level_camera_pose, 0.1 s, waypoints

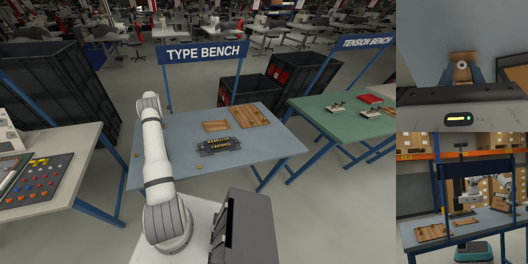R -299 715 791, 0 100 0, 23 0 -97, 34. Base. Head -77 46. Camera 747, 0 72 70, 100 0 0
R425679448500600500523500403034 B500500500 E500500

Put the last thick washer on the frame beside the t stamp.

R425679448500600500525500403000 B499500500 E503500
